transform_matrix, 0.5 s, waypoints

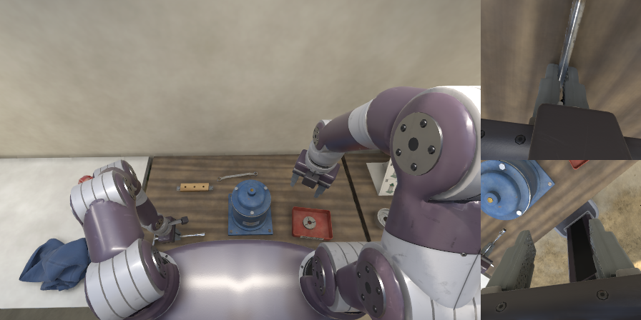R 303 -188 474, 1 0 -100, -50 -86 -1, 60. L 290 273 26, 1 -18 -98, 100 8 0, 9. Base. Camera 13 1 1056, 55 -1 -84, -1 -100 0
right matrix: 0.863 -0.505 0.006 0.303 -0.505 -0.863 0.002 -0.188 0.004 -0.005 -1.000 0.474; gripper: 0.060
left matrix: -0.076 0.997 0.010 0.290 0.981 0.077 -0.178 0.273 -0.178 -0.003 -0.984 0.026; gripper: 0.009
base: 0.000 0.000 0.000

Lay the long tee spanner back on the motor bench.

right matrix: 0.868 -0.497 0.005 0.302 -0.497 -0.868 0.000 -0.188 0.004 -0.002 -1.000 0.473
left matrix: -0.058 0.998 0.018 0.290 0.983 0.060 -0.175 0.273 -0.176 0.007 -0.984 0.014; gripper: 0.000
